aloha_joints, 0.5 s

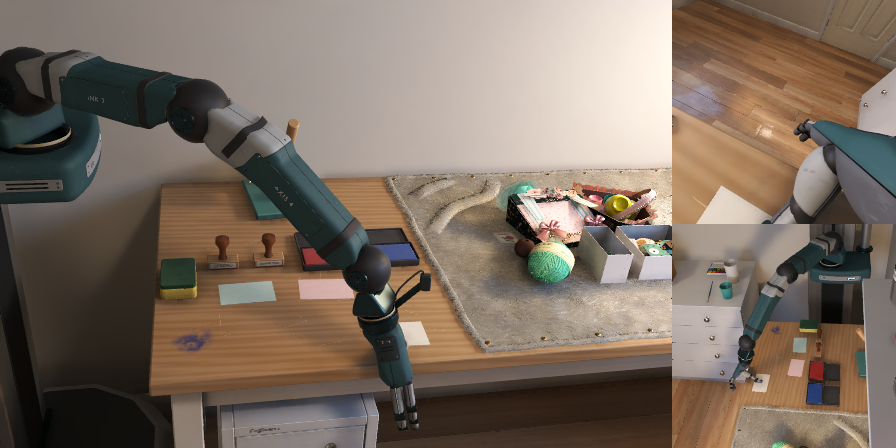R joints 33 82 49 32 70, 672 -360 717, 35 44 -82, -5 -87 -49, 96, tips 15 -36 106, 21 130 107, 4 130 108. Torso joints 645. Camera 341 -1267 1543, 18 85 -49, 98 -18 5
[0.584, 1.423, 0.855, 0.554, 1.226, 1.00, 0.015, -0.036, 0.106, 0.021, 0.130, 0.107, 0.004, 0.130, 0.108, 0.645]

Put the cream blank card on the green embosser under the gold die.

[0.696, 1.374, 0.968, 0.484, 1.227, 1.00, 0.014, -0.036, 0.106, 0.021, 0.130, 0.107, 0.004, 0.130, 0.109, 0.645]
